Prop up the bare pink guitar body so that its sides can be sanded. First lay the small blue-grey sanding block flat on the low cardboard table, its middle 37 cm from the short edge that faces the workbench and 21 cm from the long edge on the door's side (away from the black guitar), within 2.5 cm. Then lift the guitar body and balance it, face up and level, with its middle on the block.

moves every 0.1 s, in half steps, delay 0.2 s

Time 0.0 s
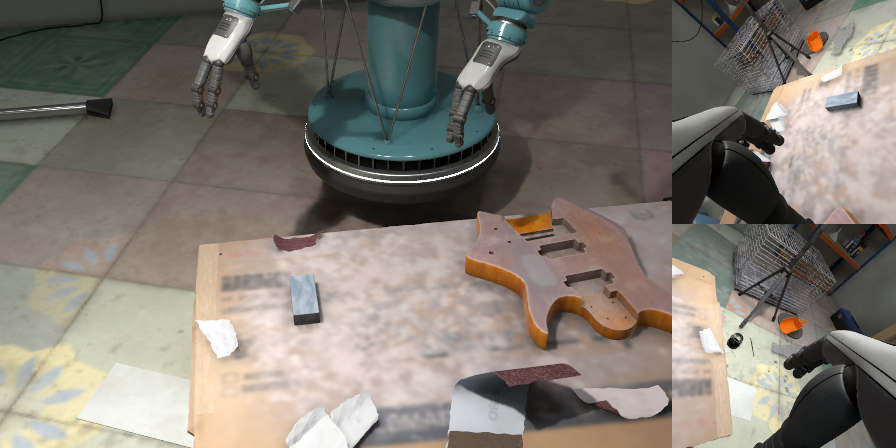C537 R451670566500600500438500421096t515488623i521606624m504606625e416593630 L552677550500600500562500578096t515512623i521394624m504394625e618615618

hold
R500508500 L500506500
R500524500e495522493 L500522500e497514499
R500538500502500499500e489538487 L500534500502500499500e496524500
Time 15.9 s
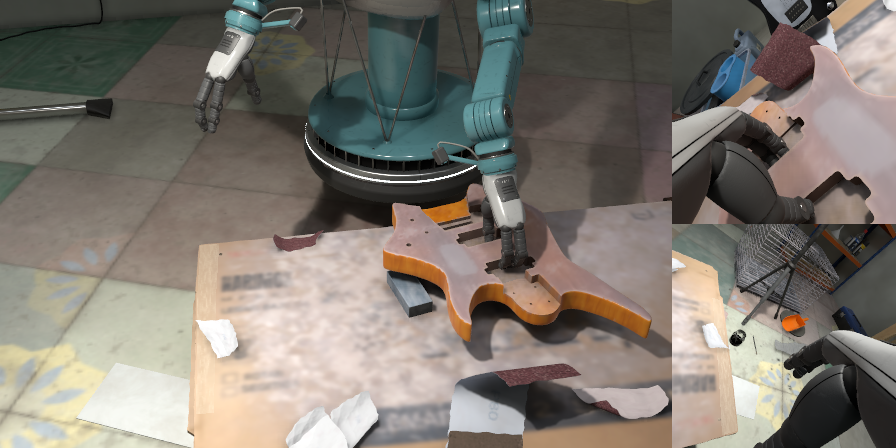C537 R451677566500600500438500422096t515488623i521606624m504606625e413600628 L554725525498600507464492593044t516480624i522422625m505421625e572657612

L408490488501492502500e469504458
L414492488501492502500e467502459
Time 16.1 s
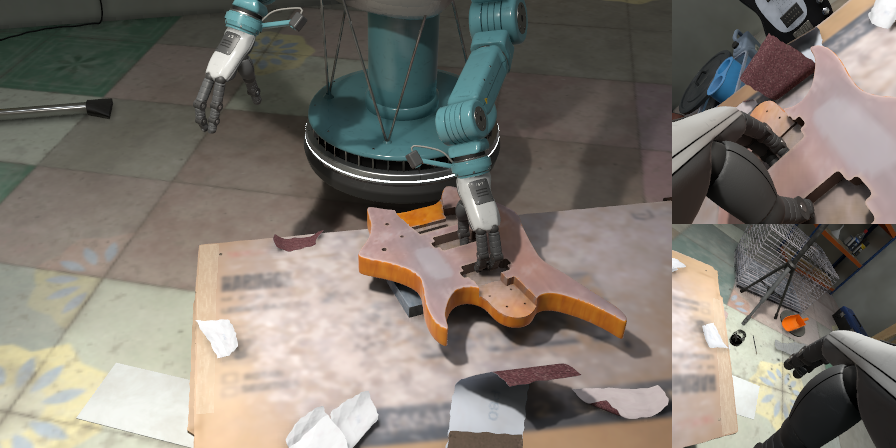C537 R451677566500600500438500422096t515488623i521606624m504606625e413600628 L546725524497600507461492592044t516480624i522422625m505422625e568658608

L425496490503494501500e462502463
L438504494503496501500e469500465
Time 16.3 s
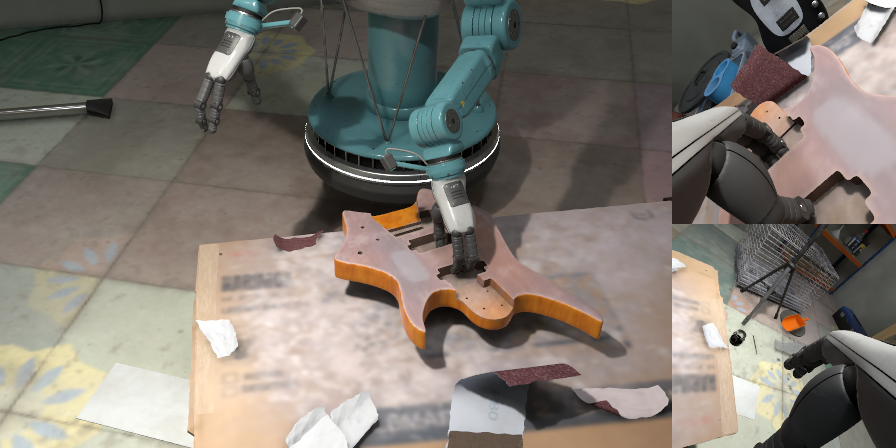C537 R451677566500600500438500422096t515488623i521606624m504606625e413600628 L537725522497600507459493591044t516480624i522422625m505422625e564659604

L457514495e479498474
L478520498501498502500e483498483
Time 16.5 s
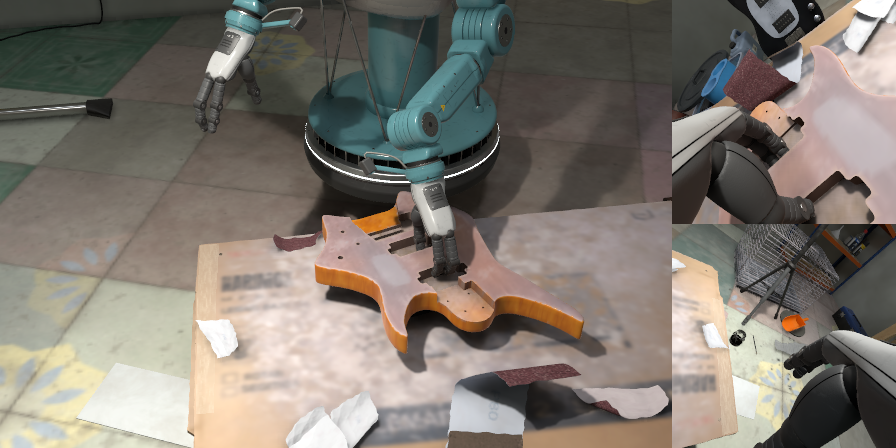C537 R451677566500600500438500422096t515488623i521606624m504606625e413600628 L530726522497600508457492590043t516480624i522422625m505422625e561659600

L489518500e486500492
L497510499e494500496
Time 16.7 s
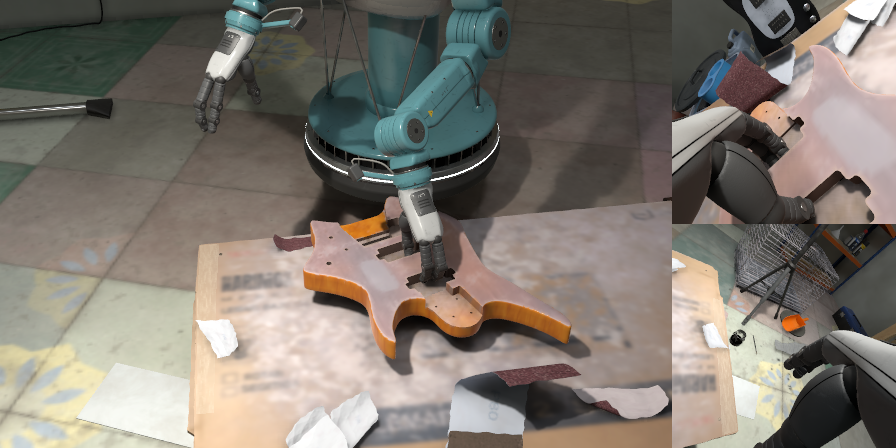C537 R451677566500600500438500422096t515488623i521606624m504606625e413600628 L527729521497600507456492590044t516480624i522422625m505422625e558659598

L500500500e499500496
Le501500497
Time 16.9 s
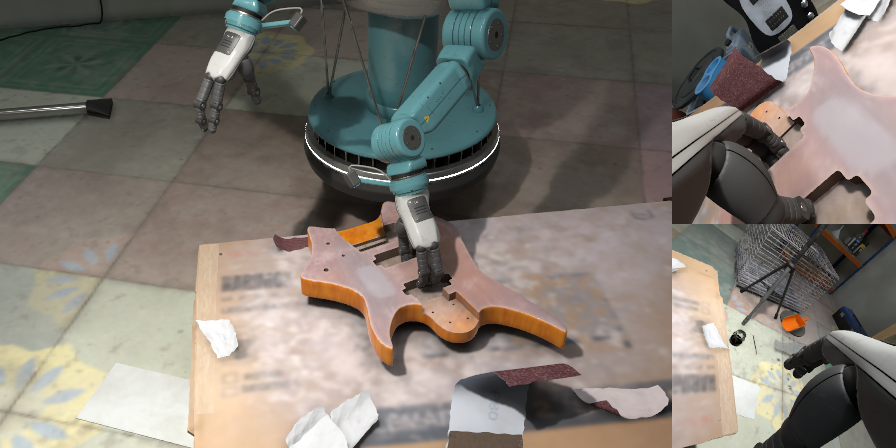C537 R451677566500600500438500422096t515488623i521606624m504606625e413600628 L527731521497600507456492589043t516480624i522422625m505422625e557659598

hold
L500498500
hold
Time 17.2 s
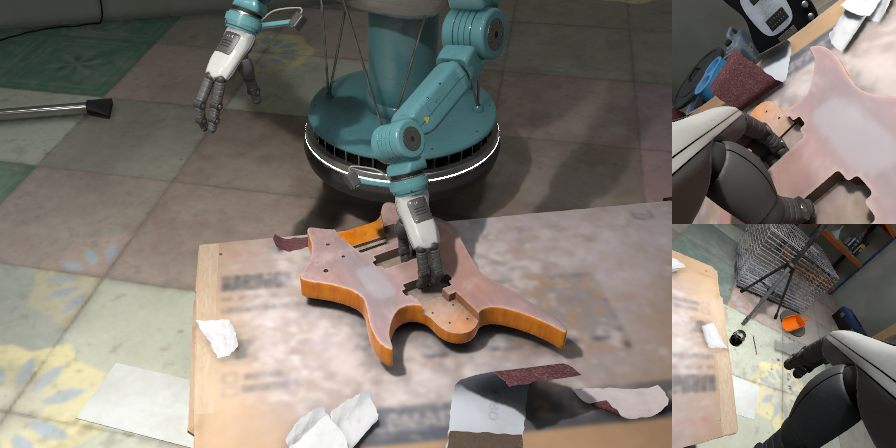C537 R451677566500600500438500422096t515488623i521606624m504606625e413600628 L527731521497600507456492590043t516480624i522422625m505422625e558659598

L500504500500500500500t502470491i499520496m500511497
L500506500t500489498i499507499m500504499
L501506502t501500500i500499500m500499500
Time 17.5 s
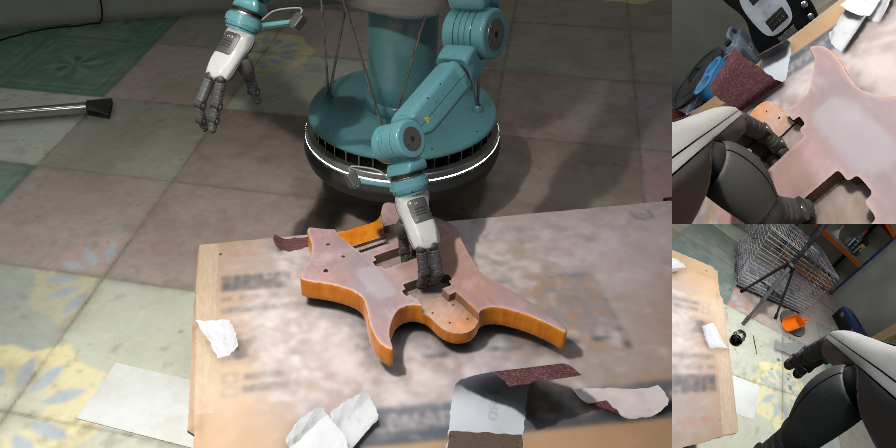C537 R451677566500600500438500422096t515488623i521606624m504606625e413600628 L527731521497600507456493590044t516481624i522422625m505422625e557659598

Lt500501500i500498500m500498500
Lt500501500i501498500m500498500
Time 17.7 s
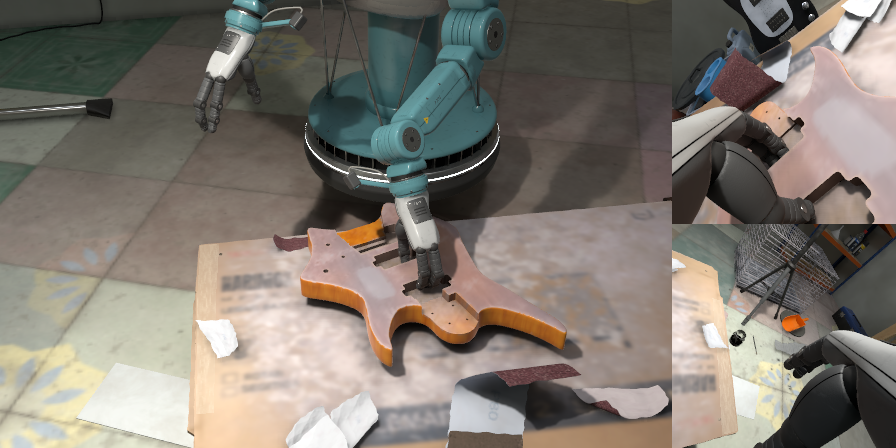C537 R451677566500600500438500422096t515488623i521606624m504606625e413600628 L527731521497600506456493590046t516482624i521422625m504421625e557658598

L501502504t500501500i500498500m500497500
L501498502t500506499i500494500m500494500
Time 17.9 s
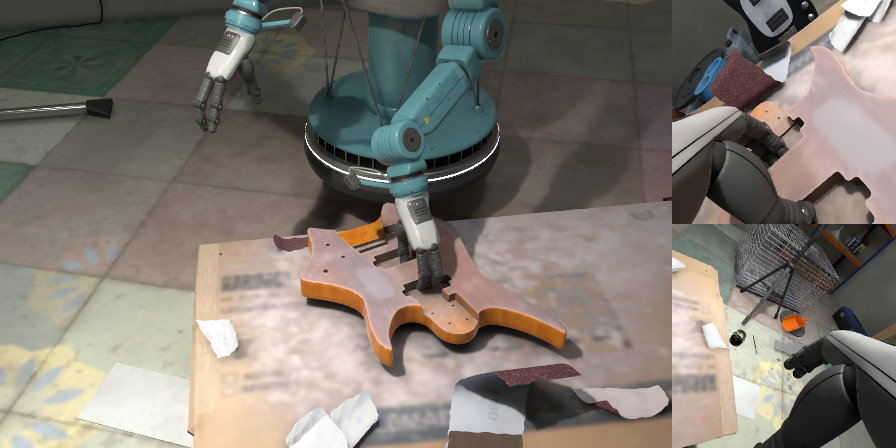C537 R451677566500600500438500422096t515488623i521606624m504606625e413600628 L527731521496600507456493590049t516484624i522420625m504420625e557659598

L501482502t500511499i500489500m500489500
L501460502t499509500m500492500
L501436504t499504500i500497500m500497500
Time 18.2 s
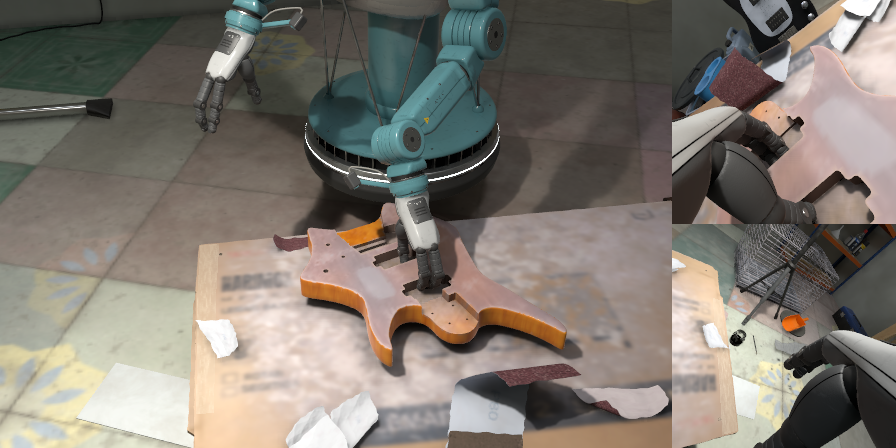C537 R451677566500600500438500422096t515488623i521606624m504606625e413600628 L527731521497600507456492590055t516486624i522417625m504416625e558659598

L502420506i499503500m500503500
L505412519t500499500i499505500m500504500
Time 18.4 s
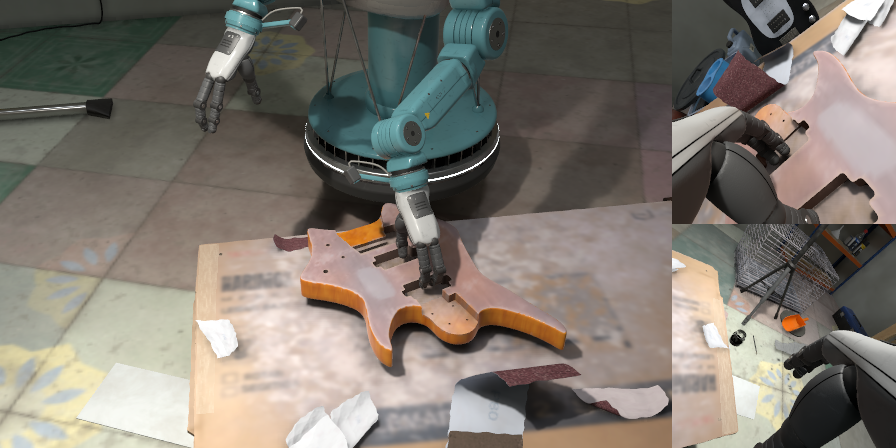C537 R451677566500600500438500422096t515488623i521606624m504606625e413600628 L527725521496600507456492590068t515493624i522410625m504410625e560659600

L508414531e529500521
L510424537e529500521
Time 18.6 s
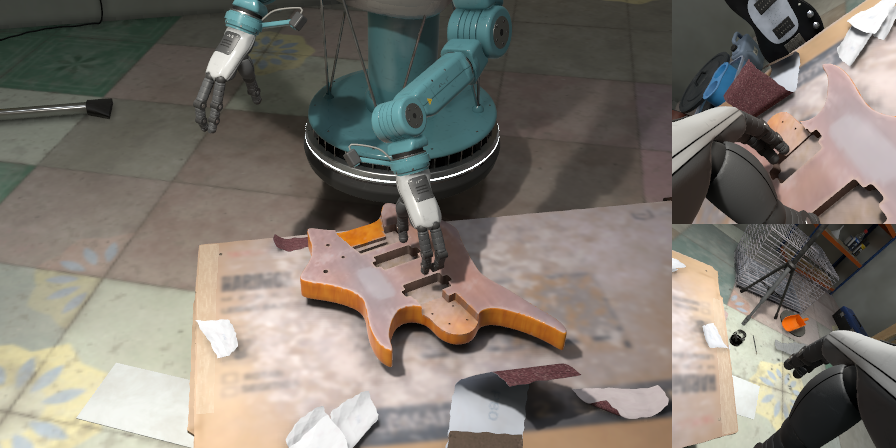C537 R451677566500600500438500422096t515488623i521606624m504606625e413600628 L527716522496600507456492590065t515492624i521412625m504412625e562659602

L511440539
L510456531
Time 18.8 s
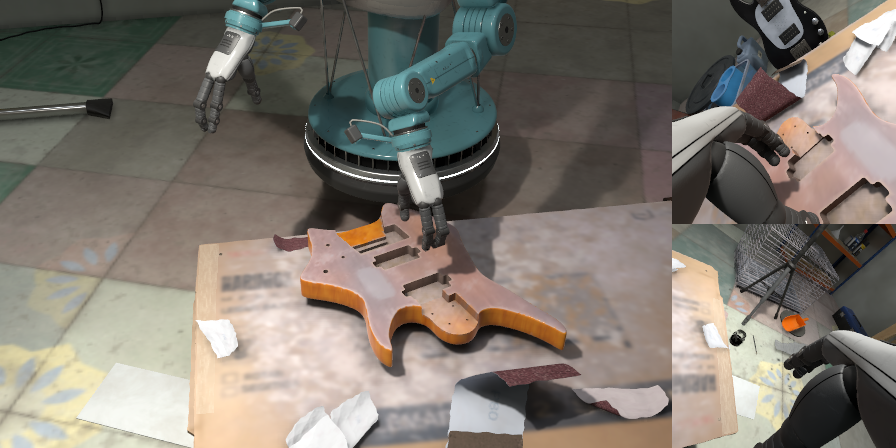C537 R451677566500600500438500422096t515488623i521606624m504606625e413600628 L528707526496600507456492590063t515492624i521414625m504414625e565659604

L506470521
L502484510
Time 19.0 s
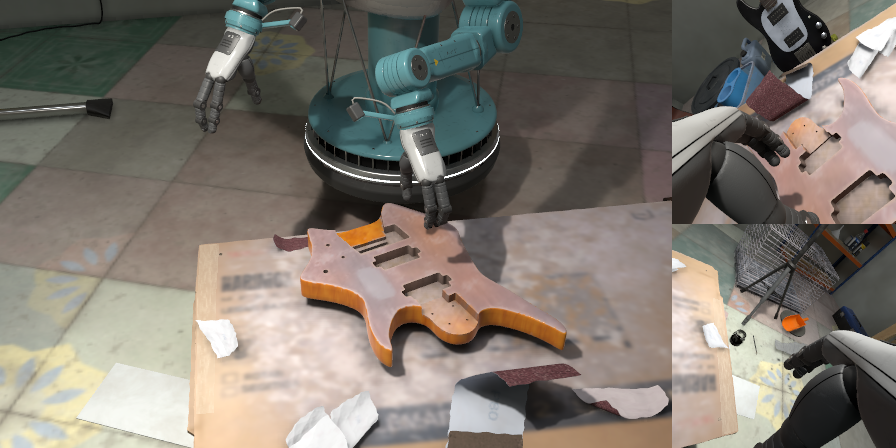C537 R451677566500600500438500422096t515488623i521606624m504606625e413600628 L529701530496600507456492590063t515492624i521415625m504414625e567659606

hold
hold
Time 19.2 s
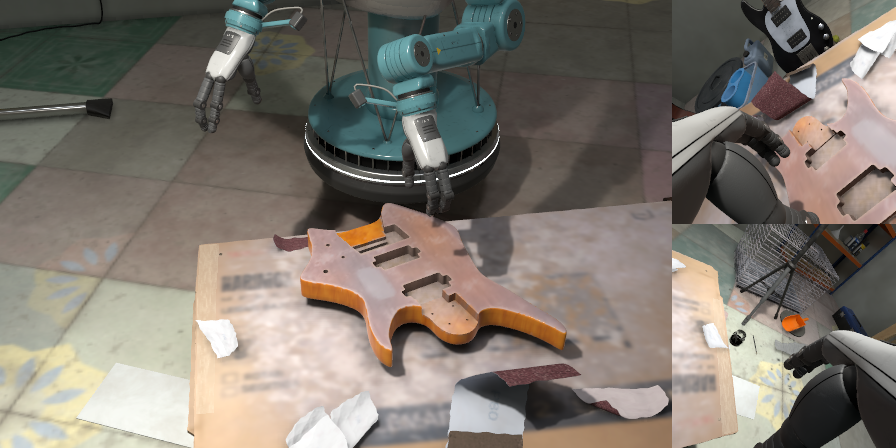C537 R451677566500600500438500422096t515488623i521606624m504606625e413600628 L530698532496600507456492590063t515492624i521415625m504414625e568659607

hold
hold
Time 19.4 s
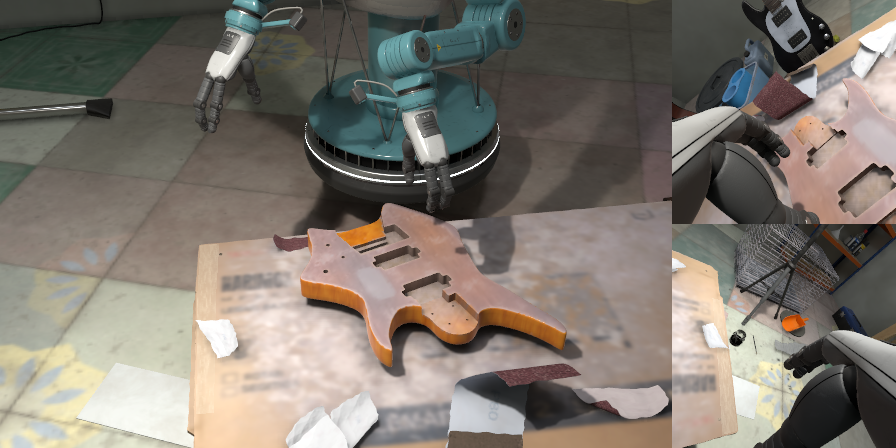C537 R451677566500600500438500422096t515488623i521606624m504606625e413600628 L530698532497600507456492590063t515492624i521415625m504414625e567659607

hold
hold
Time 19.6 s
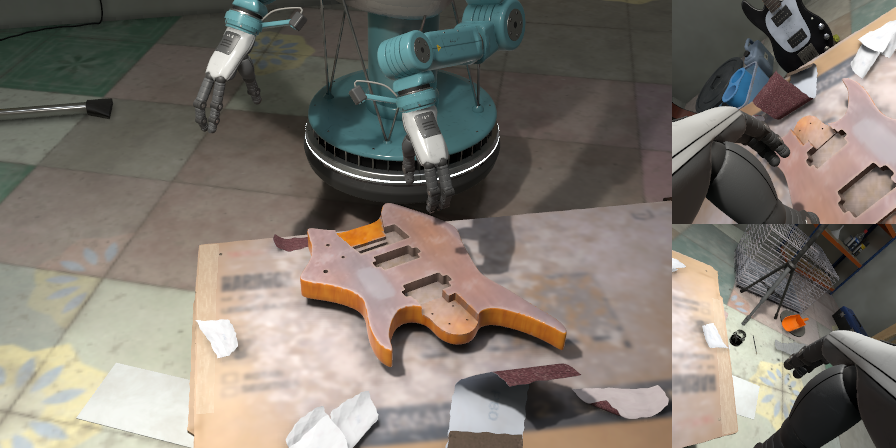C537 R451677566500600500438500422096t515488623i521606624m504606625e413600628 L530698532497600507456492590063t515492624i521415625m504414625e567659607

hold
hold
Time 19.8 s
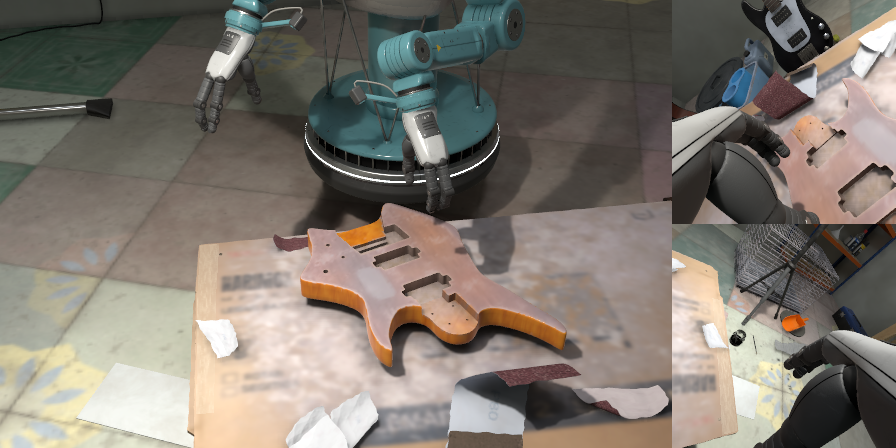C537 R451677566500600500438500422096t515488623i521606624m504606625e413600628 L530698532497600507456492590063t515492624i521415625m504414625e567659607

hold
hold
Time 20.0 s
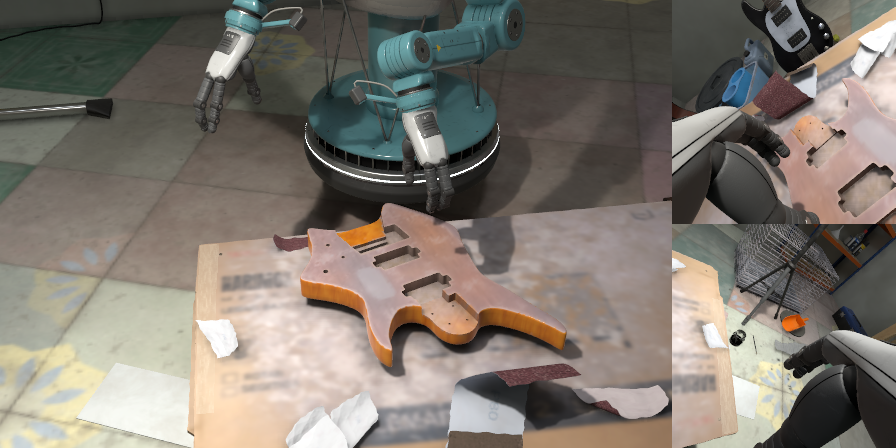C537 R451677566500600500438500422096t515488623i521606624m504606625e413600628 L530698532497600507456492590063t515492624i521415625m504414625e567659607

done
